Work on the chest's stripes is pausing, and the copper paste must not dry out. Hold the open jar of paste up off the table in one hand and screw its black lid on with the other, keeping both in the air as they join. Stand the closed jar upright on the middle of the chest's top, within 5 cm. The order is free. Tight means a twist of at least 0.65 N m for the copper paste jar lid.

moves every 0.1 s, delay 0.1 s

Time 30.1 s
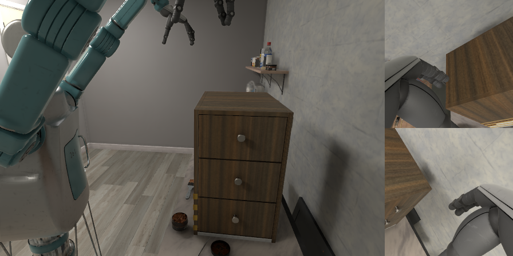C517 R507477385500600500596500528096t515488623i521606624m504606625e449485350 L486481492500600500404500472096t515512623i521394624m504394625e411482491

hold
R501502500t500505501i500495501m500495500 L500501499t500496501i500505501m500505500
R502505501 L500503498499499501500
R506515503499501502500 L500512494496496503500t500496501
R511528506499503503500 L501523488492493505500
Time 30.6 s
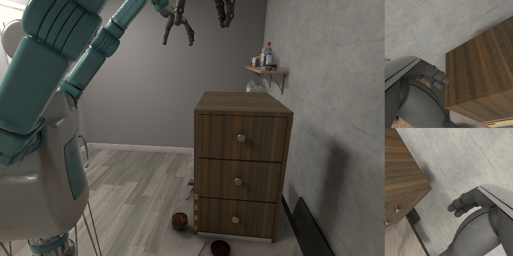C517 R507479386500600500596500528094t515493624i521601625m504602625e449485349 L486482492499600499404499471094t515508624i521399625m504398625e411482492

R517541509498504504500m500499500 L501534484488490507500
R520552511498504505500 L500543480485488509500
R520559511498505505500 L500548477483486510500e500511524
R518561510499505504500 L500549475482486510500e502512521
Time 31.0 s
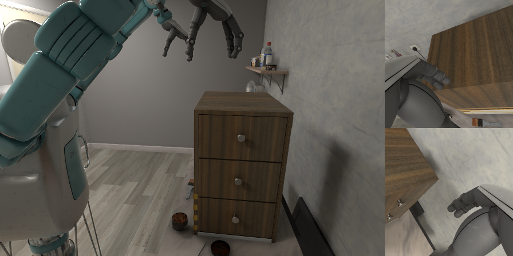C517 R514498390493600497597507522093t515493624i521601625m504601625e456493345 L486498483489597480411482458093t515507624i521399625m504399625e410485501

R515562509499505503500 L499548475482486510500
R514562508499504503500 L498549476482485510500
R512563508500504503500 L499549476482485510500
R510563507500504502500 L499550476482486510500e505519519
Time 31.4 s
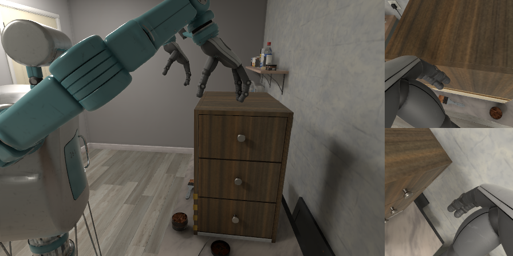C517 R520524393488599496598512515093t515493624i521601625m504601625e463505340 L485518472483586453426457448093t515507624i521399625m504399625e412491510

R509564506500504501500 L498549476482486509500e504519518
R507563506501504501500 L497550476482486509500e504521518
R506564506502504501500 L498550476482486510500e506524516
R505563505502504500500 L498550476482486510500e507526515
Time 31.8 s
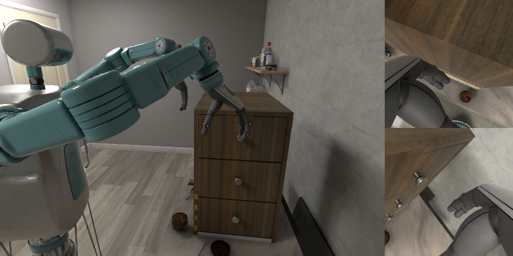C517 R524555396486599498599514509093t515493624i521601625m504601625e467519335 L484542459485565426447431450093t515507624i521399625m504399625e415502519

R504564504502504499500 L497551475482486509500e507527514
R503564505502503499500 L496550475482486509500e507528512
R502564505503503499500 L496550475481487510500e509532510
R502564504503503498500 L497551475481487510500e509533508
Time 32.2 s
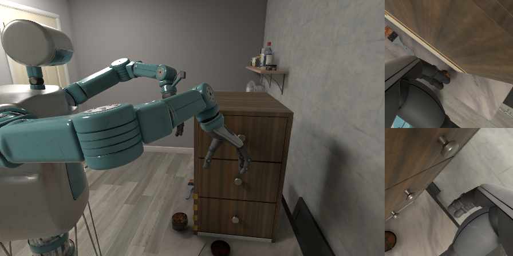C517 R526582399487599501599513504093t515493624i521601625m504601625e469531334 L483562447494541409467413463093t515507624i521399625m504399625e418515524

R502564504504503497500 L497551475482487509500
R501564505504503497500 L496551475482487509500
R502564505504503497500 L496551474481487510500
R502564506505502496500 L496551474481486510500
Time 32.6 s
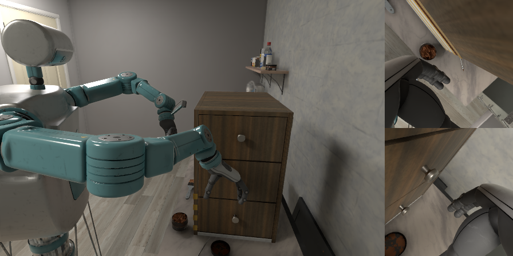C517 R526610401491599507600509500093t515493624i521601625m504601625e470544335 L482583436508515401486402484093t515507624i521399625m504399625e422532526

R502564505505502496500e500531508 L496551474481487510500
R502563506506502495500 L495550473482487510500
R502557506505502495500 L496546476483488509500
R502549505505502496500 L497539480486490507500
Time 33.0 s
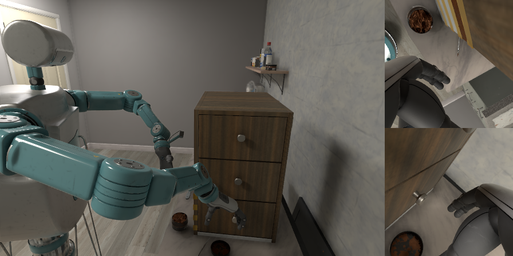C517 R527634403496599514600504498093t515493624i521601625m504601625e470555338 L481601426524493403500400507093t515507624i521399625m504399625e424549524

R502534504504501497500 L498528486490493505500
R501519502 L498515492494496503500
R501507501 L499506497
hold
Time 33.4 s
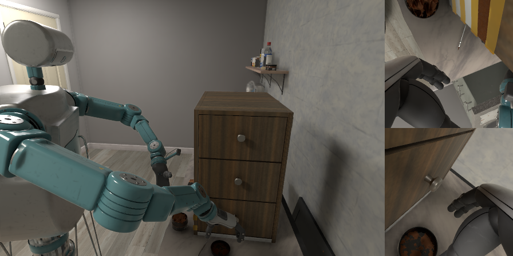C517 R528646405500598518600501497093t515493624i521601625m504601625e469564341 L480611421533483407506402520093t515507624i521399625m504399625e422566521

hold
hold
R499502501
R499507502500500499500
R498516505
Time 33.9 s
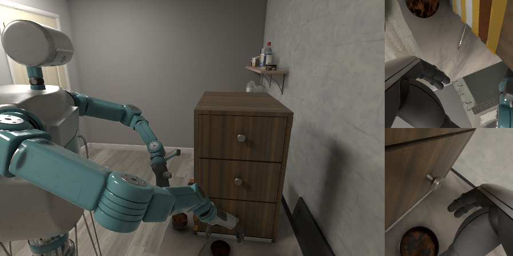C517 R528648405500598518600500497093t515493624i521601625m504601625e469566342 L480611421533483407506402520093t515507624i521399625m504399625e421567521

R498522507500501499500
R498523507
R499521505
R500518504
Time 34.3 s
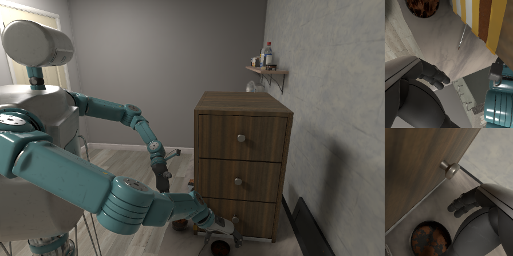C517 R527657408501598518600499496093t515493624i521601625m504601625e468572348 L480611421533483407506402520093t515507624i521399625m504399625e422567521

R500515503
R500509502
R499505501
hold
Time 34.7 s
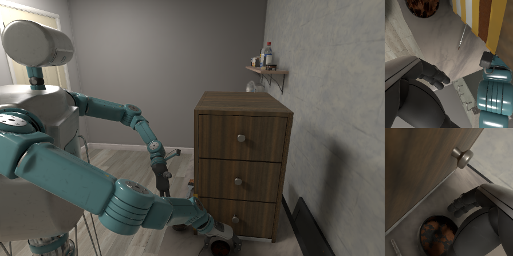C517 R527661409501598518600499497093t515493624i521601625m504601625e467574350 L480611421533483407506402520093t515507624i521399625m504399625e422567521

hold
hold
R501501500500500501500t500506500i500495500m500495500
hold
R501501501t500505500i500495500m500495500
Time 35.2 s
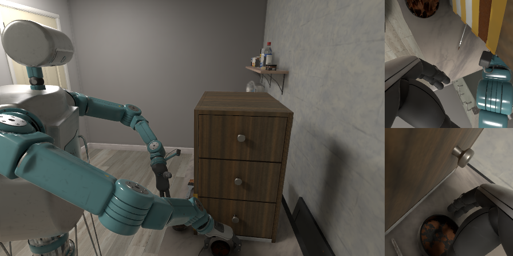C517 R527662409501598518600500496090t515495624i521599625m504600625e467575351 L480611421533483407506402520093t515507624i521399625m504399625e421567521

R500501500t500505500i500495500m500495500
Rt500506500i500495500m500495500
Rt500506500i500495500m500495500
Rt500506500i500495500m500495500
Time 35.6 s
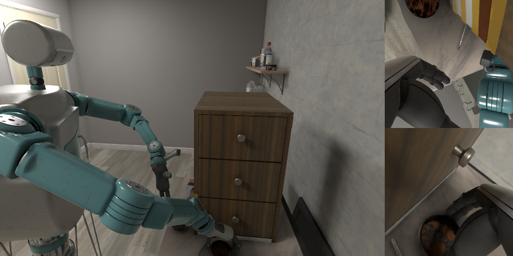C517 R527662409501598518600500496074t515503624i521591625m504592625e467575351 L480611421533483407506402520093t515507624i521399625m504399625e421567521

Rt500505500i500495500m500495500
Rt500501500i500499500m500495500
Rm500495500
Rt500505500i500497500m500499500
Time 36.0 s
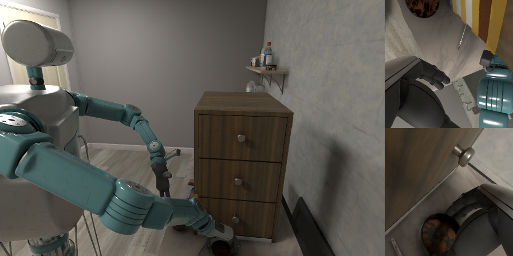C517 R527662409501598518600500496068t515505624i521588625m504587625e467575351 L480611421533483407506402520093t515507624i521399625m504399625e421567521

Rt500516500i500491500m500497500
Rt501525498i500485499m500494499
Rt501526497i499484499m500492499
Ri499483499m500491499
R500499500
R500497500
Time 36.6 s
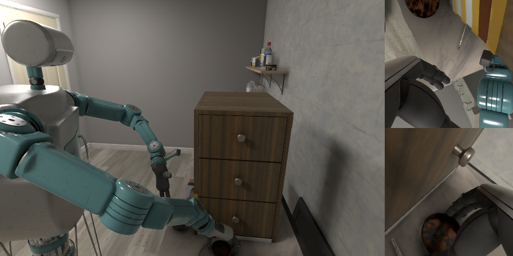C517 R527662409501598518600500496064t515508624i521587625m504588625e467575351 L480611421533483407506402520093t515507624i521399625m504399625e421567521

R500491500 L500499500
R500483499 L500498500500500501500
R500475496501499500500 L500498501
R498469495503499501500 L499498501
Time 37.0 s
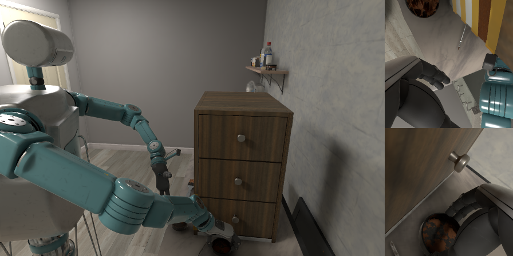C517 R527657409501598518600500497064t515508624i521587625m504587625e468571347 L480610421533483407506402520093t515507624i521399625m504399625e422566521

R493467494508498503500 L499498501501501501500
R489468494513496504500 L499498501
R484472493519494505500 L500499501
R479474493524493507500 L499499501
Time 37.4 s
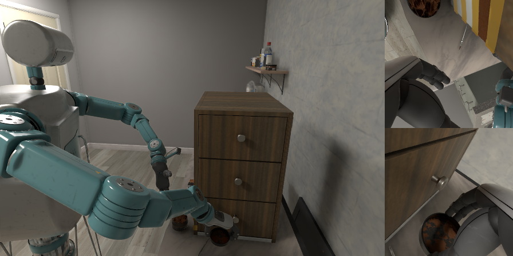C517 R525645407497596529600503500064t515508624i521587625m504587625e467565337 L480610421532484407507402519093t515507624i521399625m504399625e422565521

R476475493527493508500e485485462 L499498502500500501500
R476476494527493507500 L499498501501501501500
R477477495525494506500 L500498501
R479479495524496506500 L500498501
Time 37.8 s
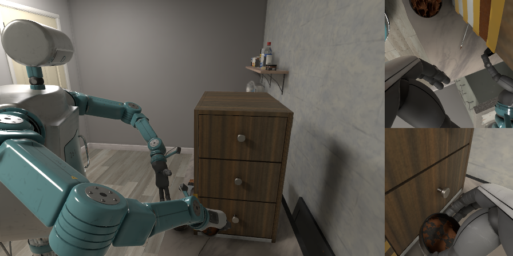C517 R515633405484578560599510513064t515508624i521587625m504587625e461559321 L480609422532485407508402519093t515507624i521399625m504399625e422564522

R479480495523497506500 L499498502500500501500e502493501
R477479495523497506500 L499498502e502492501
R474477495525497506500 L500497501501501501500e502494500
R470476496527497505500e486508484 L499497501
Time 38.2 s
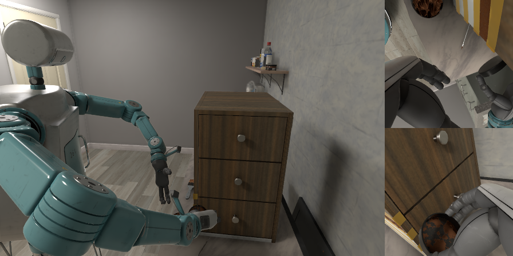C517 R505623404475552582597512522064t515508624i521587625m504587625e460551316 L479608423532486406509402518093t515507624i521399625m504399625e423561522

R468475496528497505500e483514483 L499497501
R468473496528498504500 L499498502501500501500
R472475497525499503500 L500498501
R477481499520499502500 L500498501
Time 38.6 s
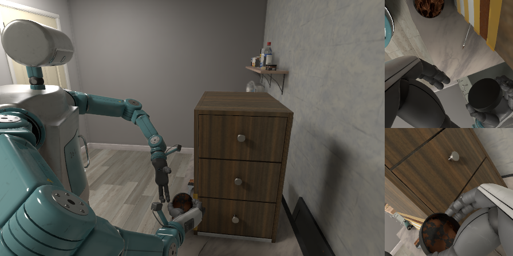C517 R490609402470510595595507529064t515508624i521587625m504587625e452556308 L479607423531488406511402516093t515507624i521399625m504399625e423559522

R486488500513500501500
R493494500507500501500
R497498500
hold
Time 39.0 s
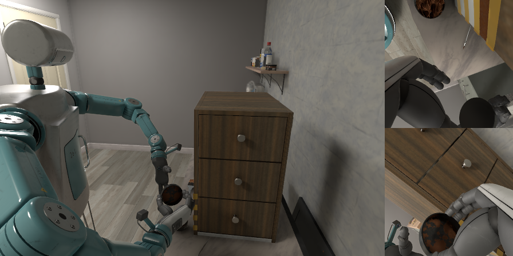C517 R485604402470494595595504530064t515508624i521587625m504587625e451557308 L479607423531488406511402516093t515507624i521399625m504399625e423559523

hold
hold
L501500497500501501500
L502499493
L505497483500501500500
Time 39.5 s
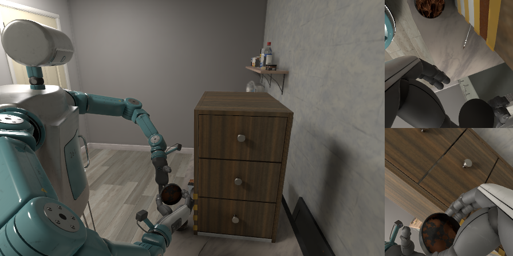C517 R485604402470494595595504531064t515508624i521587625m504587625e451558308 L479607423531488406511402516093t515507624i521399625m504399625e423559522

L509496475501501500500
L509495472501501500500
L509496475
L507497480
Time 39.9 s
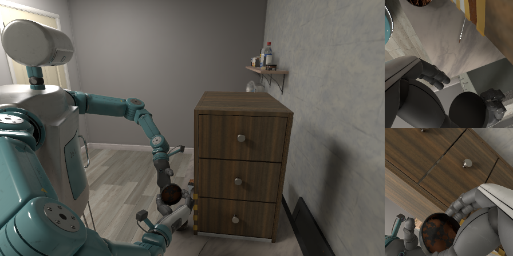C517 R485604402470494595595504531064t515508624i521587625m504587625e451558308 L482605412529489405512402515093t515507624i521399625m504399625e430558513

L505498485
L503499491
L501500495
hold
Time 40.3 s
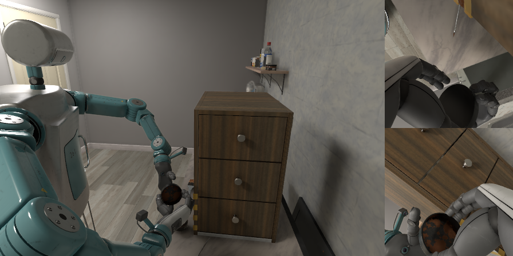C517 R485604402470494595595504531064t515508624i521587625m504587625e451558308 L484604407529489405512402515093t515507624i521399625m504399625e432557509

hold
hold
Lt500495500i500505500m500505500
hold
Lt500496500i500505500m500505500
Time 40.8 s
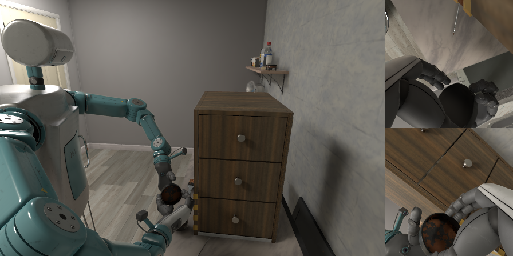C517 R485604402470494595595504531064t515508624i521587625m504587625e451558308 L484604407529489405512402515087t515504625i521403625m504401625e432557509

Lt500496500i500505500m500505500
Lt500496500i500505500m500505500
Lt500496500i500505500m500505500
Lt500496500i500505500m500505500
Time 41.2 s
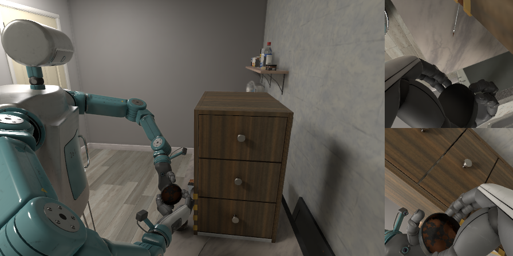C517 R485604402470494595595504531064t515508624i521587625m504587625e451558308 L484604407529489405512402515076t515499625i521409625m504408625e432557509

Lt500496500i500505500m500505500
Lt500496500i500505500m500505500
Lt500496500i500499500m500505500
Lt500499500i500501500m500501500
Lt500484500i500511500m500505500
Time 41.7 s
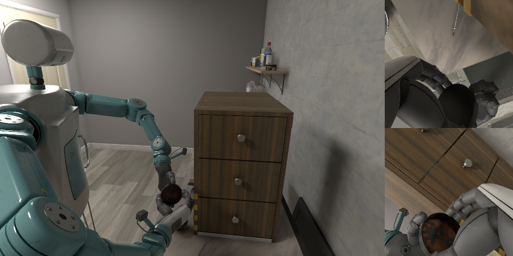C517 R485604402470494595595504531064t515508624i521587625m504587625e451557308 L484604407529489405512402515066t515494625i521413625m504413625e432557509

Lt501468496i499522498m500510498
Lt503457491i499529495m500515497
Lt503459491
Lt503458490i499530495m501516497
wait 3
Rt501513499i499491500m500495500
Rt500501500i500499500m500499500
Rt500499500i500501500m500501500
Rt500499500i500502500m500502500
Rt500499500i500502500m500502500
Rt500498500i500503500m500503500
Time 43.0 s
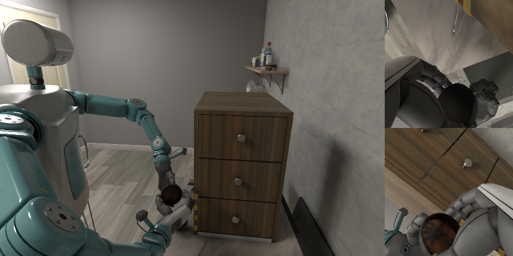C517 R485604402470494595595504531069t515506624i521590625m504590625e451558308 L484604407529489405512402515063t515492625i521414625m504414625e432557509

Rt500491500i500507500m500508500
Rt500489500i500508500m500509500
Rt500492500m500506500
hold
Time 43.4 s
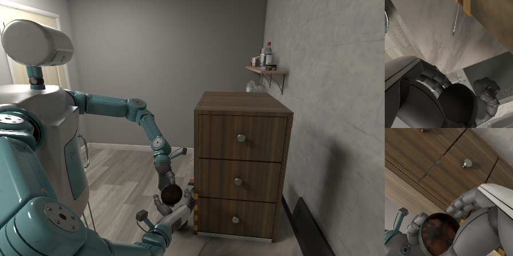C517 R485604402470494595595504531089t515495624i521598625m504599625e451558308 L484604407529489405512402515063t515492625i521414625m504414625e432557509

hold
R500500498
R502499495
R504499489
R505499485
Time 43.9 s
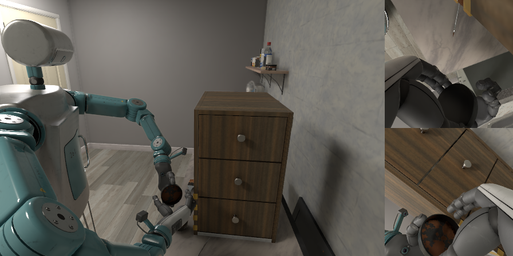C517 R485603401470494595595504531089t515495624i521599625m504599625e450557307 L484604407529489405512402515063t515492625i521414625m504414625e432557509

R505498481500501500500 L500500501501501500500
R504501484499503501500 L497501505505502501500
R501506490497506502500 L494502510510504502500
R498510499495510502500 L490504515516507503500
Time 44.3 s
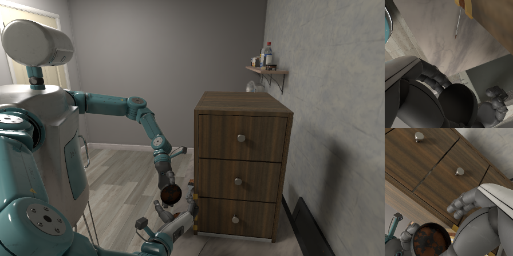C517 R487604394473495596596505528089t515495624i521599625m504599625e448556305 L483605408527494404513401510063t515492625i521414625m504414625e433555509

R496513506494513502500 L487506520522509503500
R494515510494514503500 L487506524525509503500e505459492
R493516511494513503500 L487507524526510503500e503466490
R493517511494512502500 L488507523527510502500e504467483
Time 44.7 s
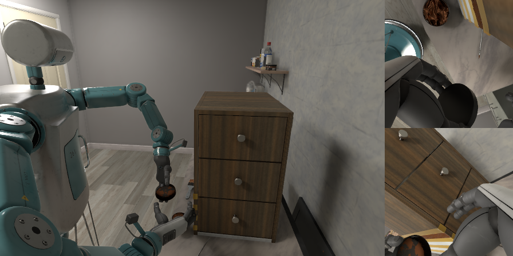C517 R486610397491502600599511509089t515495624i521599625m504599625e445558303 L478608417515525404516404477063t515492625i521414625m504414625e435539507

R494517512494512501500 L488506522528510501500e504470480
R494519513493513501500 L488506520528510501500e504481481
R493522515493513500500 L489507519527510500500e504486480
R492527518492514499500 L489507519527510499500e504493482
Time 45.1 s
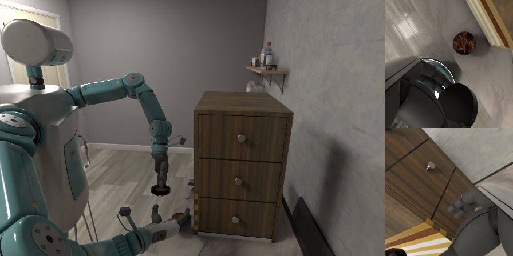C517 R484619403511512599598512487089t515495624i521599625m504599625e447566307 L472613428500565424510424436063t515492625i521414625m504414625e437526498

R491533520492516498500 L488507518528509498500e505500482
R490537522492517496500 L488507517528508497500e506506481
R489540524493516494500 L487509517527508497500e506509481
R489541524495514492500 L486509516527507497500e506514481
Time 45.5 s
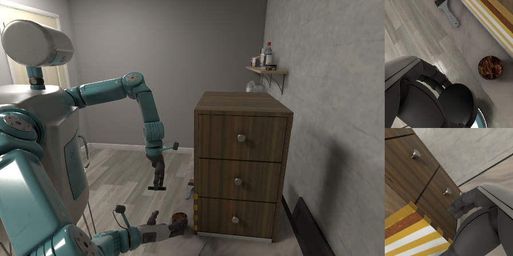C517 R481632410532521592594506466089t515495624i521599625m504599625e449578318 L467617436496588452500452412063t515492625i521414625m504414625e438526492

R489541523496512490500 L485510516527507497500e506516478
R490537520497510490500 L486509514525506497500e505516478
R491531516499508492500 L487508512522504497500e504518480
R494521511500505494500 L490506508516503497500e503518485
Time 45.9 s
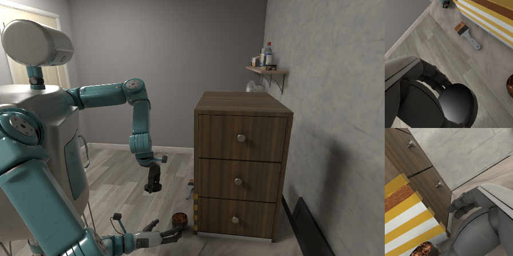C517 R477650420551519584586490450089t515495624i521599625m504599625e443600341 L461621445498600491489491401063t515492625i521414625m504414625e441534482

R497511506500502496500 L494504505509502498500e501511494
R499505502 L498502502504501500500e500506499
hold
hold
